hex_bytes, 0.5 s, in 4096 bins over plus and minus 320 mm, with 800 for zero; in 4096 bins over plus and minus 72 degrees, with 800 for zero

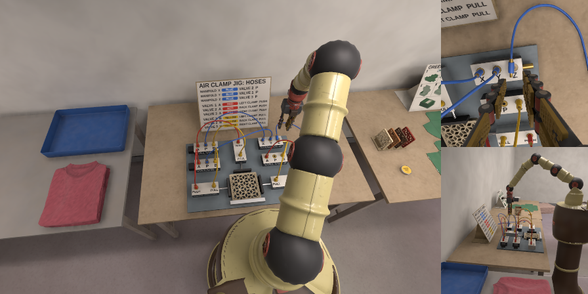R 341 930 683, -1 100 -3, 100 1 0, 28. Base. Camera 1111, 0 86 51, 100 0 0

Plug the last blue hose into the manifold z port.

8257DD9167FF78A82FC9A800800800
